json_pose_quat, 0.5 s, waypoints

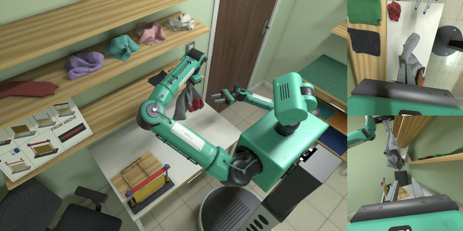R 544 -157 338, 31 94 17, 95 -31 -1, 36. L 563 60 566, 16 0 -99, -99 7 -16, 2. Base. Camera -85 673 1405, 50 -39 -77, -63 -78 -1
{"right": {"position": [0.544, -0.157, 0.338], "rotation": [0.452, -0.522, -0.374, -0.619], "gripper": 0.036}, "left": {"position": [0.563, 0.060, 0.566], "rotation": [0.057, -0.680, 0.729, -0.055], "gripper": 0.002}, "base": [0.000, 0.000, 0.000]}

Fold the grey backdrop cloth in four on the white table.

{"left": {"position": [0.563, 0.059, 0.581], "rotation": [0.056, -0.681, 0.729, -0.053], "gripper": 0.000}}
